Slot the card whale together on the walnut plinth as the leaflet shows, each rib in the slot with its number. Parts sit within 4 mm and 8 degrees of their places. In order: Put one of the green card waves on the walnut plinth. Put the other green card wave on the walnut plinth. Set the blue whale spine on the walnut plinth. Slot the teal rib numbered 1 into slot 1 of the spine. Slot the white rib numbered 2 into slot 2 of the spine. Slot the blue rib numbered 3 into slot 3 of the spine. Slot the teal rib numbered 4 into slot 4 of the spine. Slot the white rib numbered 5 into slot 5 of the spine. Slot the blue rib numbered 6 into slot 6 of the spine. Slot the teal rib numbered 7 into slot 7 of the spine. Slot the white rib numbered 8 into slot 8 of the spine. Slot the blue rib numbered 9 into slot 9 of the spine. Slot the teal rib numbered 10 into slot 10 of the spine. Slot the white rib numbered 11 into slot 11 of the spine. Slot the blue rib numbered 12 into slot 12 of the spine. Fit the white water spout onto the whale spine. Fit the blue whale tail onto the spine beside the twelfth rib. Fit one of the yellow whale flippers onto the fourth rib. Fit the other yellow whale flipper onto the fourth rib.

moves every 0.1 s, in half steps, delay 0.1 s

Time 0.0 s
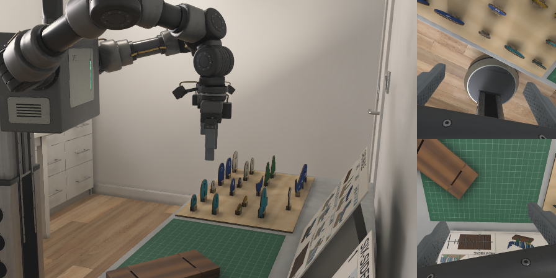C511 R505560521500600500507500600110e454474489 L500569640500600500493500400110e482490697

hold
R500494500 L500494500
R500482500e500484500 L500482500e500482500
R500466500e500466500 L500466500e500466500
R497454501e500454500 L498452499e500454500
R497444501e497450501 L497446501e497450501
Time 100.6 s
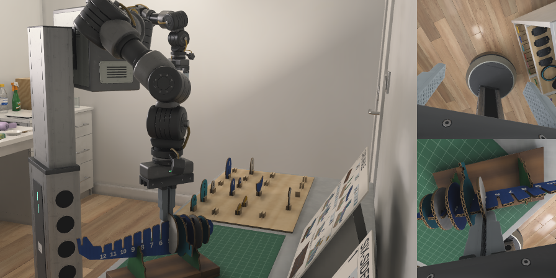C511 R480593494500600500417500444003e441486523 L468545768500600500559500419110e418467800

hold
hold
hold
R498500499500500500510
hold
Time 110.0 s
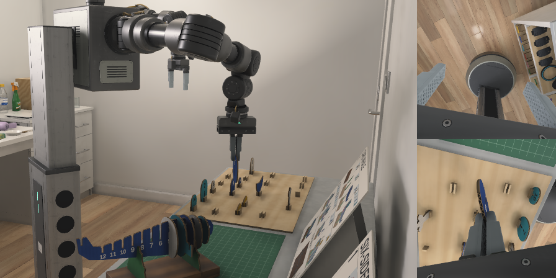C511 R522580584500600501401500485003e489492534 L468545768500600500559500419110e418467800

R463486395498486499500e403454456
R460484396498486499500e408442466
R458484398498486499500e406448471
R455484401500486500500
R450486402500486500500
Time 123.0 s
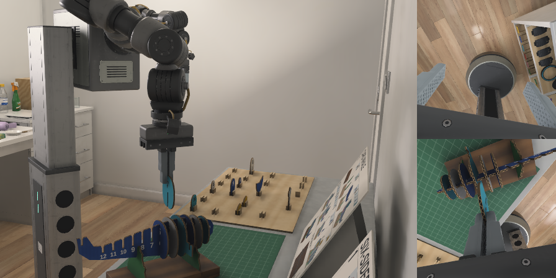C511 R477572497500600501413501451003e432471526 L468545768500600500559500419110e418467800

R468520450497490501500e501520496
R487534481
R501526498
R502510501500500500500
hold
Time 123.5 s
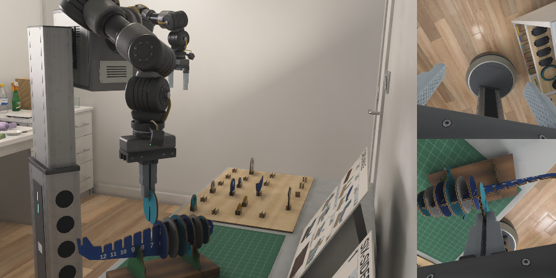C511 R471577488500600500416500445003e432475525 L468545768500600500559500419110e418467800

hold
hold
hold
R502506501
R502512501
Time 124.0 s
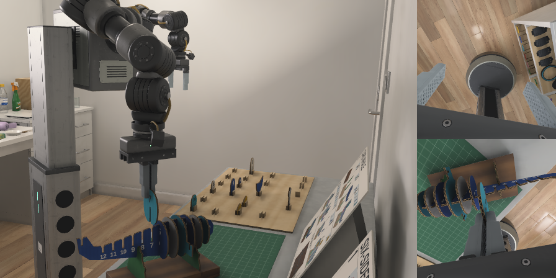C511 R471577488500600500416500445003e432476525 L468545768500600500559500419110e418467800

R500516500
R498518499
R500528500
R502536501
R500542500
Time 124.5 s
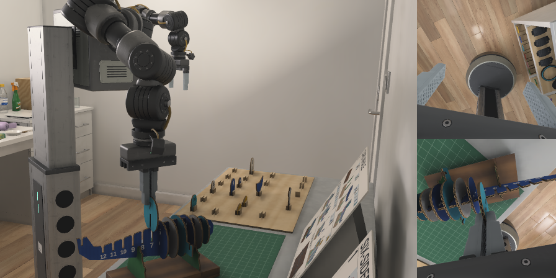C511 R471583488500600500416500445003e434480524 L468545768500600500559500419110e418467800

R500544500
R500544500
R500542500
R499532502
R499522502
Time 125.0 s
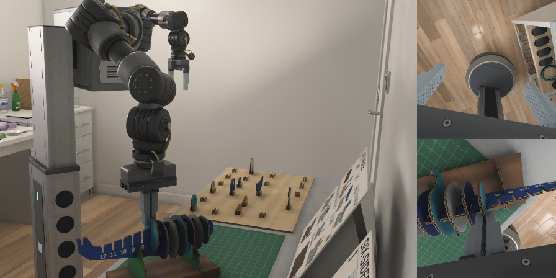C511 R471594488500600500416500445003e436488523 L468545768500600500559500419110e418467800

R500512500
hold
hold
hold
R497498501500500500510
hold
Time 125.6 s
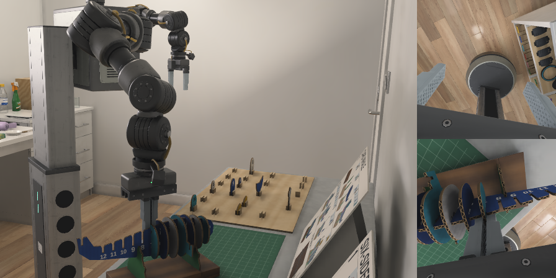C511 R471596488500600500416500445003e436489523 L468545768500600500559500419110e418467800

R500500500
hold
hold
hold
R500482500
R499460502
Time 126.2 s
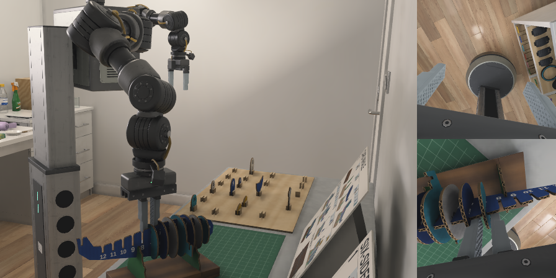C511 R471596488500600500416500445013e436488523 L468545768500600500559500419110e418467800

R503438509
R512428523500502500500
R529444554500508500500e484464505
R545470582500510500511e489488503
R555494596500512500500
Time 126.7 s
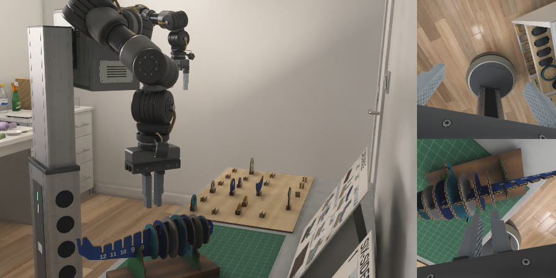C511 R476582496500600500415500448013e432478524 L468545768500600500559500419110e418467800

R558506599502512501500
R559512602503512499500
R559510603503512499500
R557508603500514500500e544526495
R557508603500512500500
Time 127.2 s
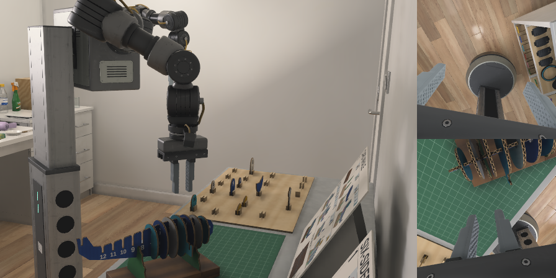C511 R491583522500600500409500458024e440482523 L468545768500600500559500419110e418467800

R557510603500512500500
R557510601502512501500
R555510602502514501500e586522507
R552510603500514500500e592526513
R550508605500512500500e599520520
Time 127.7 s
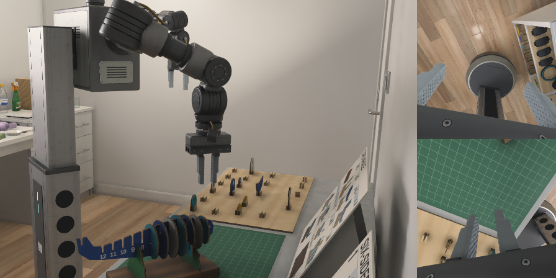C511 R505586549500600500405500469024e461488525 L468545768500600500559500419110e418467800

R549508607502512501500e606516529
R545508605502512501500e606512535
R545510607500512500500e612512545
R543510607500514500500
R542508609500514500500
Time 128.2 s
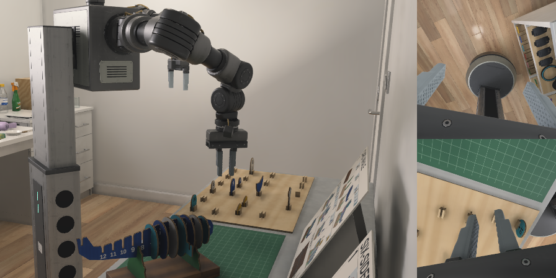C511 R518588578500600500402500480024e490492535 L468545768500600500559500419110e418467800

R540508610500512500500
R538508609500512500500
R536510609500512500500
R535510612502512501500
R531508611503514499500e578502597
